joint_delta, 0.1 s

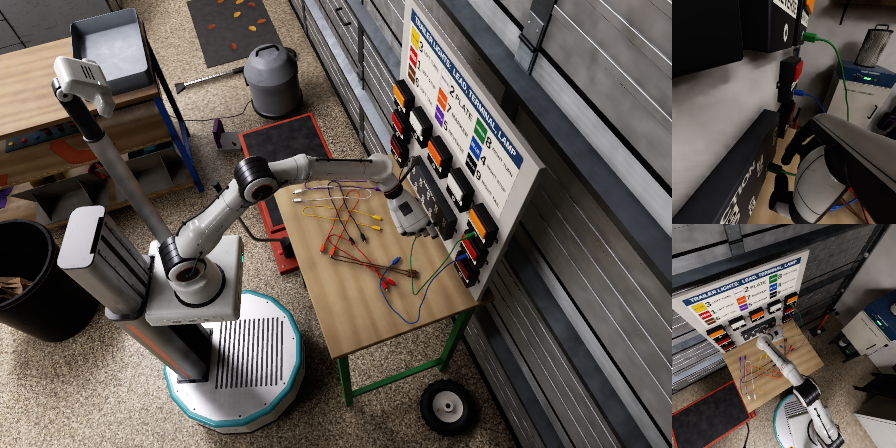R joints -22 45 75 -71 60 122, 840 157 134, 45 13 -88, 29 -96 0, 7, tips 25 46 154, 26 85 157, 9 63 91, -14 60 81, -32 59 73. Torso joints 578. Base. Camera 557 -707 1564, -2 53 -85, 100 -5 -5

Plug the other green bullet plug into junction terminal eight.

R498437568498500505503t500498500i498505499m500498510r500498507l501498505 B500500500
